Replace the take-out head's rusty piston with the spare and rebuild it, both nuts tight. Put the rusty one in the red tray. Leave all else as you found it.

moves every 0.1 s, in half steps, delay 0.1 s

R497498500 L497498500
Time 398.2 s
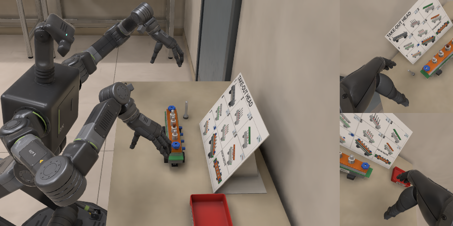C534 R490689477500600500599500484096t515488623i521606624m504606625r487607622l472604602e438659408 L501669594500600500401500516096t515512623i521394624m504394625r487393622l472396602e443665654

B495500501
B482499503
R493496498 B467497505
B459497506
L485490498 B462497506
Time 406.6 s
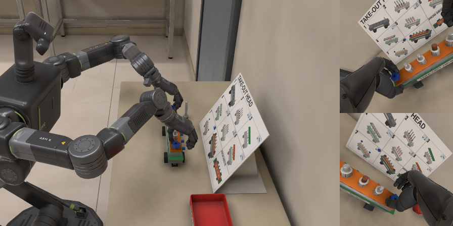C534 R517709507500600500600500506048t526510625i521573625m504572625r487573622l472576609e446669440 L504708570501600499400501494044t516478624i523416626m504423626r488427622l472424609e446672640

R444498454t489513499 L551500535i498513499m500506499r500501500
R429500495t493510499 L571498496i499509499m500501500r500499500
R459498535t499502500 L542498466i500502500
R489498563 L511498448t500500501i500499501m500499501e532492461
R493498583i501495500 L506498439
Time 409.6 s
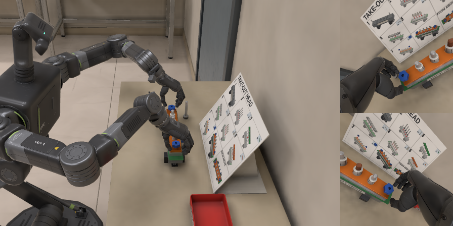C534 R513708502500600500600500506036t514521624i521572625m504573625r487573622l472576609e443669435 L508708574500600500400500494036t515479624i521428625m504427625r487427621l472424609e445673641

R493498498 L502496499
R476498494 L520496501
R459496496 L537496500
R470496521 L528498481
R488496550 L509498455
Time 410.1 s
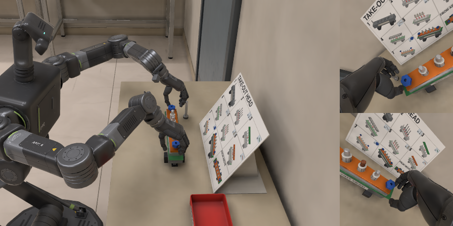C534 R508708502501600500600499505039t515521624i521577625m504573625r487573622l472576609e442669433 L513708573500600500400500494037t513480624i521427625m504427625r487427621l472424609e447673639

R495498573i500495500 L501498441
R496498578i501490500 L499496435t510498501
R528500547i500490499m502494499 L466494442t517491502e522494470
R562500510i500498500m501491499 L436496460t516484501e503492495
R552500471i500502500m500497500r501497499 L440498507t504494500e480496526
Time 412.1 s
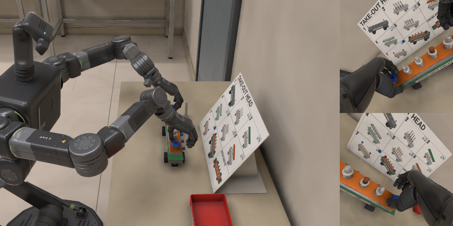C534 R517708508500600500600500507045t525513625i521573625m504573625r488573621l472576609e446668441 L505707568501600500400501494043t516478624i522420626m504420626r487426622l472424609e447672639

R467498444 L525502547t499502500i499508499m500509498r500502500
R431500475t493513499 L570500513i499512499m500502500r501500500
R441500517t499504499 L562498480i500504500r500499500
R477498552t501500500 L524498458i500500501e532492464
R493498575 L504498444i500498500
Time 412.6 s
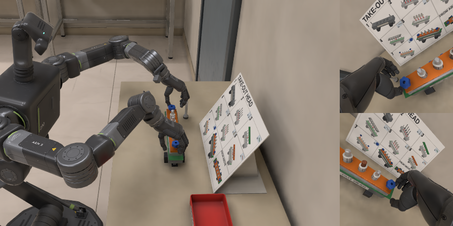C534 R509708505501600500600499505039t514522624i520581626m504573625r488573621l472576609e443668435 L513708571499600500400499494042t508485624i521428625m504428625r487427621l472424609e449673637

R496500575i501491499 L500498439t508494500i500499500
R528500544i500492499m501493499 L470498447t511487500
R560500508i500498500m501492499 L436498469t505487499
R550498472i500501501m500498500 L438496509t501496500
R519496452 L468496546t498501500
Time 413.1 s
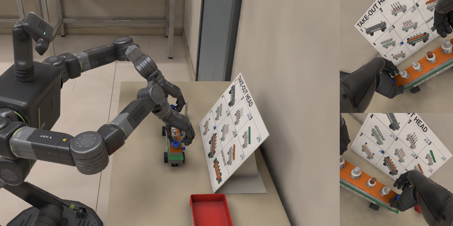C534 R517708513500600500600500506036t516521625i521572625m504572625r488573621l472576609e448668445 L506707562501600500400501494035t517477624i521427625m504426626r487421622l472424609e451672634

R504496438i500501500m500501500 L481500567m500501500
R505498432m500501500 L481500567m500508498r501505499e451500553
R488500447t489509499e484512463 L503502543m500509498r500501500
R467500481t493514498 L529500509i499512499m500502500
R467498520t499504499 L533498477i500507499
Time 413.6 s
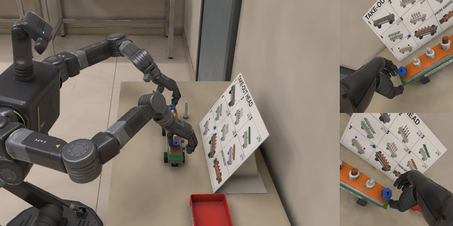C534 R514708502500600500600500506036t513521624i521573625m504573625r488573621l472576609e444670436 L506708574500600500400500494036t515479624i521427625m504429625r487427621l472424609e444672641

R483496541t501500500 L517496459i500501500
R493494535 L502496466i500498500m500499500
R495496515 L498496486
hold
Rt501499500
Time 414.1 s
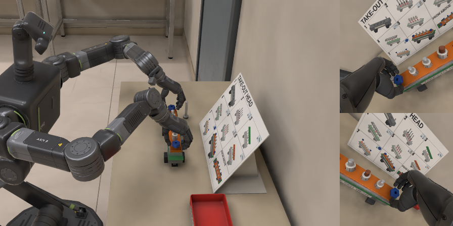C534 R512708508500600500600500506036t514522624i521573625m504573625r488573621l472576609e445669439 L509707568500600500400500494036t515479624i521428625m504427625r487427621l472424609e448672637

hold
Rt500504500i500495500m500495500r500496500l500495500 Lt500496500i500504500m500505500r500505500l500505500
Rt500504500
Rt500504500i500495500m500495500r500496500l500495500 Li500504500m500505500r500505500l500505500
Rt500503500i500496500m500496500r500496500l500496500 Lt500497500i500504500m500504499r500504500l500504500
Rt500503500r500496500 Lt500497500i500504500m500503500
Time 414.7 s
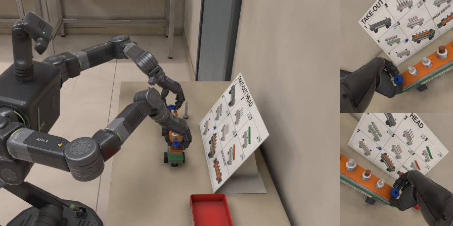C534 R512708508500600500600500506028t515525624i521568625m504567625r488569621l472570609e445669439 L509707568500600500400500494028t515475624i521432625m504432625r487432622l472430609e448672637

Rt500501500i500499500m500499500r500495500l500495500 Lt499500500i500499500l500502500
Rt501507499i500497499m500499499r500495500l500495500 Lt500496500i500501500r500504500l500504500
Rt501512497i500494498m500497498 Lt501491498i500504499m500502499
Rt501514496i500493498 Lt501489497i500506498
Rt501514497i499492498m500495499r500498500l500499500 Lt501492498i500505499
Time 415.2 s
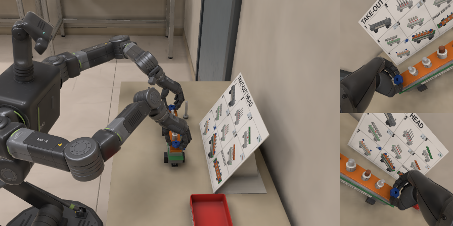C534 R512708508500600500600500506025t515527624i521567625m504566625r488562621l472564609e445669439 L509707568500600500400500494025t515473624i521432625m504434625r487438622l472435609e448672637

R499496498500492500500t501513497l500499500 L499498498500492500500t500492498i500506499m500504499r500502500l500502500
R499496498500478500500i499491498 L499496498500476500500
R497496497500466500500 L499496498500464500500t500491498i500507499
R497496497502460499500 L499496498502460499500
R497496497502460499500 L497496497502460499500
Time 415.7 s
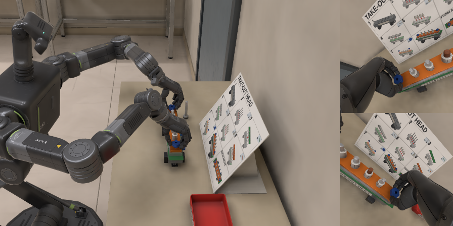C534 R512707508500600500597500523024t515527624i521566625m504565625r488560621l472563609e444670436 L509707568500600500403500477024t515473624i521433626m504435625r487440621l472437609e452672633

R499498498500460500500 L499496498500460500500t501490498
R499494498500468500500 L499492498500470500500m500504499
R499488498 L499488498500484500500t501489498
R497480497 L497480500i499507498e503482492
R497470500 L497470500t501489497m501504498e500478497
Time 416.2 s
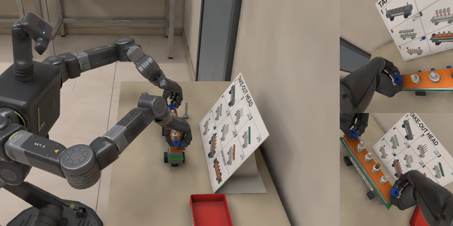C534 R512706508500600500589500546024t515527624i521566625m504565625r488560621l472563609e443671435 L509706568500600500411500454024t515473624i521433626m503435626r487440621l472437609e455670628

R482468497500506500500 L480468499500508500500t501490497i499506498e495486504
R452472497500518500500 L451472495500520500500t501491498e484494522
R422482493500530500500 L422482493502530499500t500490498m500504499e475500535
R405492495500536500500 L405492495502534499500t500488497i500507498e469502540
R408512495500534500500 L407512494501534502500t500487497i500508498e467508545
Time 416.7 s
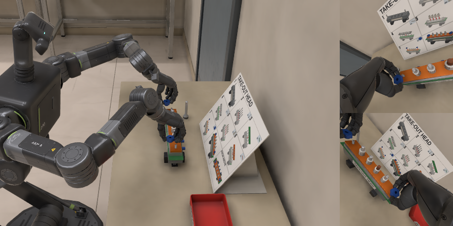C534 R502701507500600500594500533024t515527624i521566625m504565625r488560621l472563609e440666430 L498700568501600500406501467024t516473624i521433625m504435625r487440621l472437609e450668635

R421534495500530500500t499513497i500492498 L421534495500532503500
R444558496501524502500 L442558495500526503500m501505498
R468578496500518503500 L466576498500516500500
R485590498500512503500 L485588498500512500500
R494594500498508501500t501512497 L493592498498510501500
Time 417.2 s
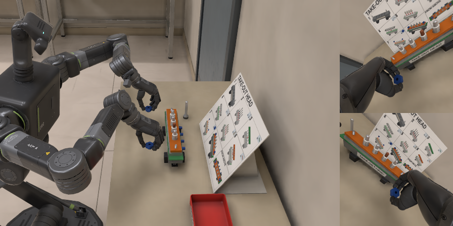C534 R487713506500600500599500511024t514527624i521566625m504566626r488560621l472563609e439672427 L483713567501600500401501488023t515473624i521434625m504435625r487440621l472437609e444675642

R496584501500506500500t501511497i500493498 L497584500498508501500
R497570500500506500500m500496498 L497570500500506500500e492526507
R496550498t501510497 L497550500
R499530498t501512497i499493498 L499528498
R499514498t501513497m501496499 L499512498
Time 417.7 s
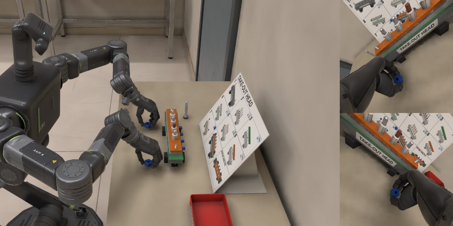C534 R487732507500600500600500507024t514526624i522566625m504565625r488560621l472563609e440681428 L483731567500600500400500494023t515473624i521434625m504435625r487440621l472437609e443682643

R499504498500502500500
Ri499492498
hold
Rt502513497 L499498498
Rt501510498i500494499m500496499 Lt501490498i500506499m500504499
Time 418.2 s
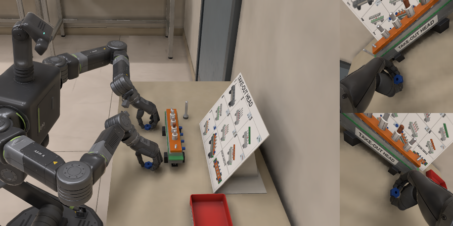C534 R487733507500600500600500506024t514527624i521566625m504566625r488560621l472563609e440682428 L483733567500600500400500493023t515473624i521434625m504435625r487440621l472437609e443682643

Rt500503500i500498500m500499500 Lt500497500i500502500m500501500
R497496500t500499500i500501500m500501500r500501500l500501500 L497496500t500501500i500499500m500499500r500499500l500499500
Rt500499500m500501500r500502500l500502500 Lt500501500i500499500m500499500r500498500l500498500
R497494500t500498500i500502500m500502500r500503500l500503500 L499494498t500502500i500498500m500498500r500497500l500497500
Rt500498500i500502500m500503500r500503500l500503500 Lt500502500i500498500m500497500r500497500l500497500
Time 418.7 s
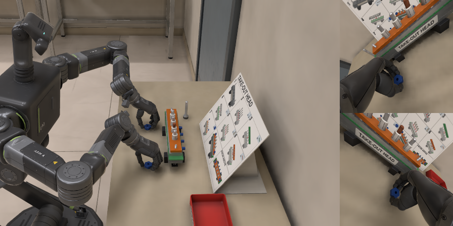C534 R487733507500600500600500506028t514525624i521568626m504568626r488562621l472565609e440681428 L483732567500600500400500493027t515475625i521432626m504433626r487438621l472435609e443682643

R499490498t500495500i500505500m500506500r500507500l500507500 L499490498t500505500i500494500m500494500r500493500l500493500
R497470497t500490500i500510500m500511500r500516500l500515500 L497468500t500510500i500489500m500489500r500484500l500486500
R497442497t500486500i500515500m500515500r500516501l500518500 L497440500t500514500i500485500m500485500r500485500l499481500
R499412498t501487500i500513500m500513500r500515500l501514500 L497412497t500513500i500488500m500487500r500483500l501486500
R502394499r500510500 L499396498e505452496
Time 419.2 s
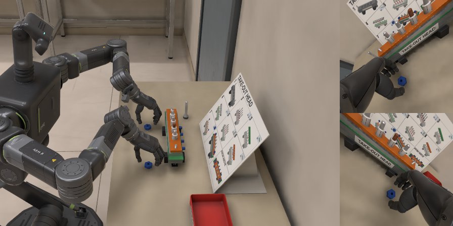C534 R487722506500600500600500506058t514511624i521584626m504584626r488581622l472584609e440676428 L483722567500600500400500493057t515489625i521416626m504417626r487419622l472415609e443678643

R513388497 L513388502
R530398492t500499500l500502500 L532398509l500498500
R563434485500500497500l500502500 L562434520502502499500
R594470480l500502500 L590470530l500498500
R604504476500500497500 L600504532500500497500
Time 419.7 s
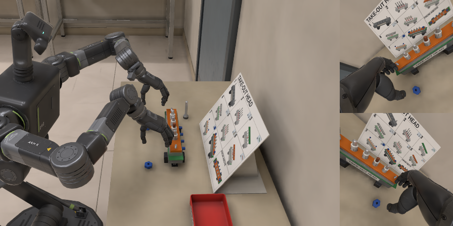C534 R499703504501600500600499506064t515507624i521586626m504587626r488587622l473589609e441666431 L495703571500600500400500494064t515493625i522414626m504414626r487413622l472411609e444671642

R595528478500500497500 L592526529
R559560486 L557558520e498524504
R525582492 L523580509e494528508
R503570497 L501572502500500497500e495524504
R496544498 L496544498
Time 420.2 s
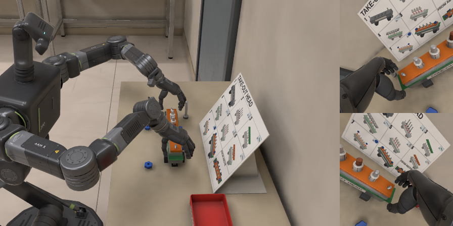C534 R513715501501600500600499506064t515507624i521586626m504587626r488587622l473589609e443672434 L508715575501600500400501494064t515493625i522414626m504414626r487413622l473411609e444675642

R496518498 L497518497
hold
R499500498
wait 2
Rt500505500i500496500m500494500r500495500l500496500 Lt500495500i499504500m500506500r500506500l500504500
Rt500511500i500490500m500489500r500489500l500491500 Lt500489500i499510500m500511500r500511500l500509500
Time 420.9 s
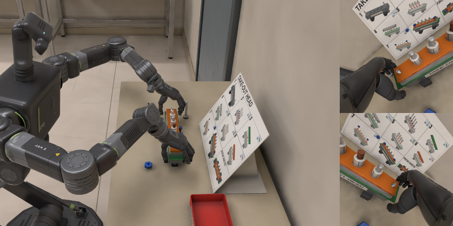C534 R513719501502600500600498506064t515507624i521586626m504587626r488586622l473589609e443675433 L508719575502600500400502494064t515493625i521414626m504414626r487413622l473411609e443677643

Ri500490500m500493500r500494500l500490500 Lt500498500i500501500m500501500r500505500l500505500
Rt500505499i500499499m500499499r500495500l500495499 Lt500493499i500503499m500501499r500503500l500504499
Rt501511498i500497499m500498498 Lt501487498i500505499m500502498r500501500
Rt501518497i500493499m500495498 Lt501481497i500510499m500506499r500503500l500503500
hold
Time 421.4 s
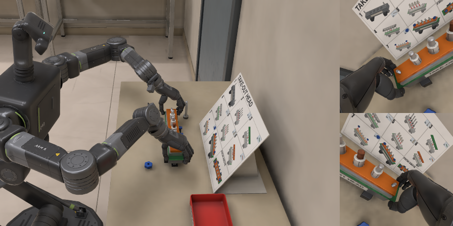C534 R513719501502600500600498506050t515515624i521580625m504580625r488577622l473578609e443675433 L508719575502600500400502494050t515485624i521420625m504419625r487422622l473420609e443677643

Rt501518497i500489499m500492499r500497500l500498500 Lt501482497i500511499m500508499r500504500l500504500
hold
hold
hold
R499492498 L497492500
R499488498 L499488498
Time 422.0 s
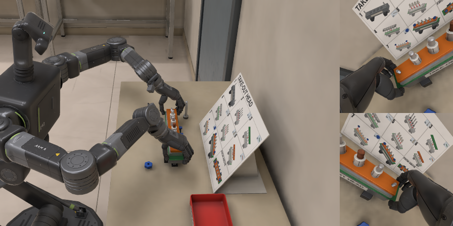C534 R513719501502600500600498506049t515516624i521579625m504580625r488574622l473577609e443675433 L508719575502600500400502494049t515484624i521420625m504420625r487426622l473425609e443677643

R499482498 L499482498
R497474500 L499476498
R496470498 L496472498
R496470498 L496470498
R499470498 L497468497
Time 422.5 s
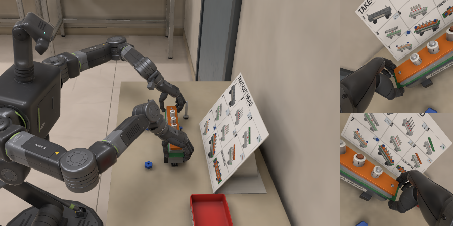C534 R513715501502600500600498506049t515515624i521579625m504579625r488574622l473577609e443673433 L508715575502600500400502494049t515484624i521421625m504420625r487426622l473425609e443676643

R499470498 L499466498
R499466498 L499466498
R496466498 L496468498
R496470498 L496472498
R496474498 L499472498
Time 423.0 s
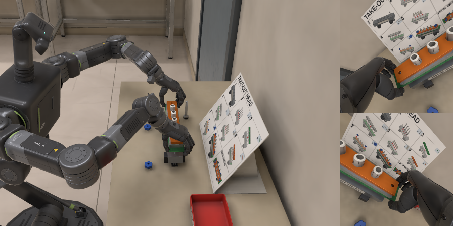C534 R513708501502600500600498506049t515515624i521579625m504579625r488574622l473577609e443670434 L508708575502600500400502494049t515484624i521421625m504420625r487426622l473425609e444674642

R499482498 L499480498
hold
hold
hold
R496484498 L496486498
R496474498 L496474498
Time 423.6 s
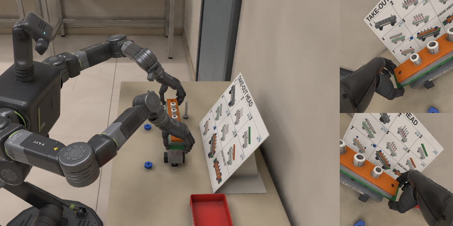C534 R513706501502600500600498506049t515515624i521579625m504579625r488574622l473577609e443669434 L508706575502600500400502494049t515484624i521421625m504420625r487426622l473425609e444673642

R497464500 L499464498
R497464500 L499462498
R496462498 L497462500
R497462497 L496462498
R497466497 L497466497
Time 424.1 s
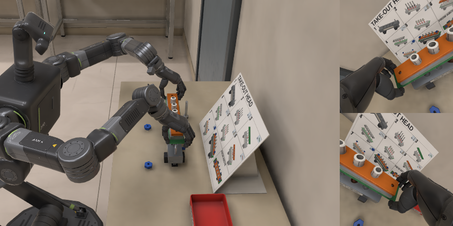C534 R513698501502600500600498506049t515515624i521579625m504579625r488574622l473577609e443665435 L508698575502600500400502494049t515484624i521421625m504420625r487426622l473425609e445670641

R496472498 L496472498e502482496
R487480498 L487480498e497490503
R475486498 L475484498e494494505
R451492495 L451492495e489496509
R428496494 L428496494
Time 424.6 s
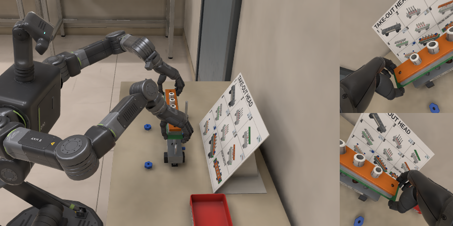C534 R508695501502600500600498506049t515516624i521579625m504579625r488574622l473577609e441663433 L504695575502600500400502494049t515484624i521421625m504420625r487426622l473425609e443668642

R417506493 L417506493
R417520493 L417518493
R428542494 L428540494
R442560495 L442556495
R462570496 L462570496
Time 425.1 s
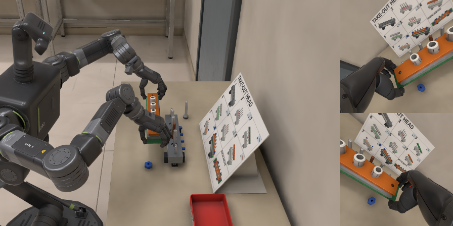C534 R490703500502600500600498506049t515516624i521579625m504579625r488574622l473577609e436666424 L485703574502600500400502494049t515484624i521421625m504420625r487426622l473425609e438671647

R479576497 L479576497
R490578498 L490578498e492526507
R496574498 L496574498e494524505
R496564498 L496564498e495522504
R497550500 L496550498
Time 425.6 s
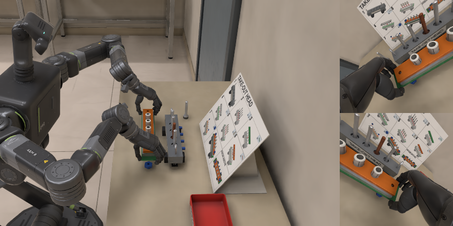C534 R487723500502600500600498506049t515516624i521579625m504579625r488574622l473577609e436676422 L483722573502600500400502494049t515484624i521421625m504420625r487426622l473425609e436678649

R497536500 L497536500
R497528500 L497528500
R499520498 L499518498
R499514498 L499512498
R497508497 L499506498
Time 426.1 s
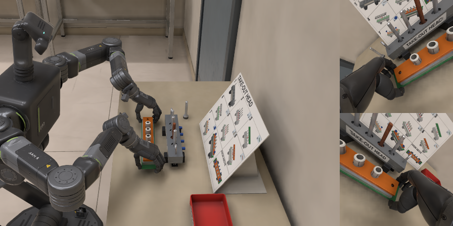C534 R488731500502600500600498506049t515516624i521579625m504579625r488574622l473577609e435681423 L483730573502600500400502494049t515484624i521421625m504420625r487426622l473425609e436681649

R496504498 L496504498
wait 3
R499498498t500514498i499493499m501495499 L499498498t501486498i499508499m500506499
Rt500505500i500498500m500498500 Lt500495500i500503500m500502500
R499496498t500499500i500501500m500501500r500501500l500501500 L499496498t500501500i500499500m500499500r500499500l500499500
Rt500499500i500501500m500501500r500502500l500502500 Lt500501500i500499500m500499500r500498500l500498500
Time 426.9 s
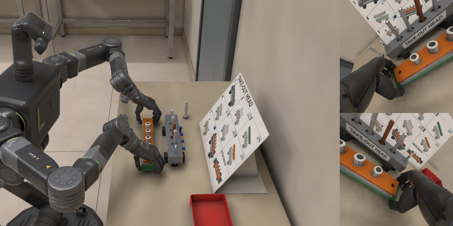C534 R487731500502600500600498506052t515514624i521581625m504581626r488574622l473577609e435681423 L483731573502600500400502494052t515486624i521419625m504419625r487426622l473424609e436682649

R499494498t500498500i500502500m500502500r500503500l500503500 L499494498t500501500i500498500m500498500r500497500l500497500
R499490498t500498500i500502500m500502500r500503500l500503500 L497490500t500502500i500498500m500497500r500497500l500497500
R497472500t500495500i500504500m500504500r500506500l500506500 L497470500t500504500i500496500m500496500r500496500l500496500
R497448500t500496500i500502500m500502500r500508500l501505500 L497444500i500498500m500498500
R497420500t500498500l500506500 L499414498t500503500r500493500l501496500
R499402498l500503500 L500398500l500494500e506456495
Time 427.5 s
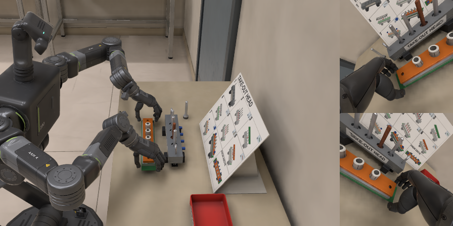C534 R487724500502600500600498506060t515509624i521584625m504584626r488583622l473584609e436676423 L483724573502600500400502494059t515490624i521416625m504415625r487421622l473419609e436678649

R499392498 L514394504
R501392504500498500500 L530402511
R515408524500492500500 L559436523
R532428549500486500500 L586468531
R548458570498482501500 L599490538
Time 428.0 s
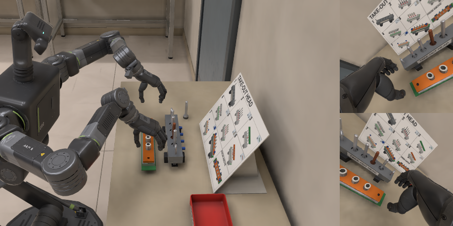C534 R490700503502600500600498509060t515509624i521584625m504584626r488585622l473587609e438664428 L491703577502600500400502494060t515491624i521416625m504415625r487416622l473413609e438671647

R557480583498480501500 L604496540500500500500
R561492588500478500500 L604498540e518500484
R559494586500476500500 L599502538500500500500e523498480
R558496585500476500500 L591514535
R556496579502478499500 L575528528500500500500
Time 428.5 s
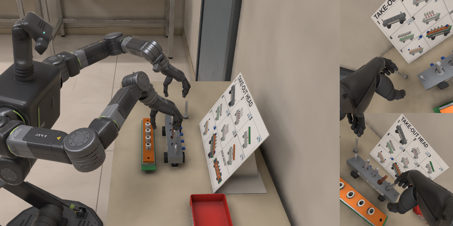C534 R504696524500600499596500528060t515509624i521584625m504584626r488585622l473587609e448663449 L517703587500600500400500494060t515491624i521416625m504415625r487415622l473413609e442672643

R536496551 L546524516
R513496521502496499500
R499496498 L499498498
hold
hold
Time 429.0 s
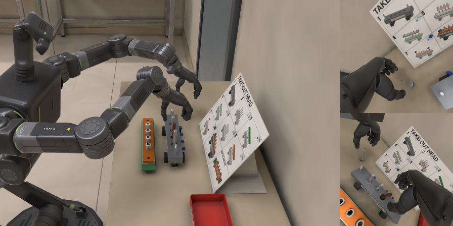C534 R511696533500600500594500535060t515509624i521584625m504584626r488585622l473587609e450663456 L525706590500600500400500494060t515491624i521416625m504415625r487415622l473413609e444673642

L500500500
R500500500
hold
R499498498
hold
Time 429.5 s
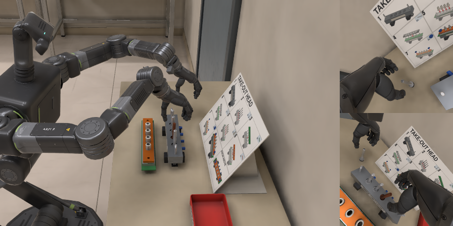C534 R511696533500600500594500535060t515509624i521584625m504584626r488585622l473587609e450663456 L526707590500600500400500494060t515491624i521416625m504415625r487415622l473413609e444674642

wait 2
R497504500t500506500i500494500m500494500r500494500l500493500 L499504498t500494500i500506500m500506500r500506500l500506500
R496512498t500512500i500489500m500489500r500489500l500488500 L499510498t500488500i500511500m500511500r500511500l500512500
R496516498t500512500i500488500m500488500r500488500l500488500 L499516498t500488500i500512500m500512500r500512500l500512500
R497516497t500511500i500488500m500487500r500488500l500489500 L499514498t500489500i500512500m500512500r500512500l500512500
R499516498t500509500i500495500m500494500r500495500l500495500 L497514497t500491500i500505500m500506500r500505500l500505500
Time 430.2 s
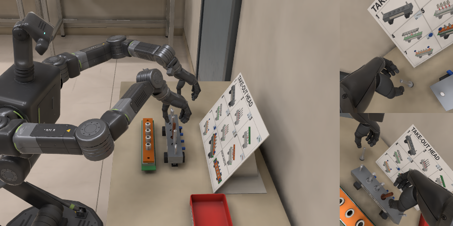C534 R511699533500600500594500535034t515522624i521571626m504571626r488571622l473573609e450665455 L526710590500600500400500494035t515479625i521429626m504429626r487429622l472427609e444675642

R497516497t500502500i500495500m500495500r500495500l500496500 L496514498t500497500i500505500m500505500r500505500l500504500
R497516497t500503500 L496516498t500496500
R497516497t500502499m500498499 L499516498t500497499i500504499m500502499
R499516498t500509498i499495499m500497499 L499516498t500498500i500501500m500501500l500501500
R499514498t500501500i500499500m500499500 L499514498
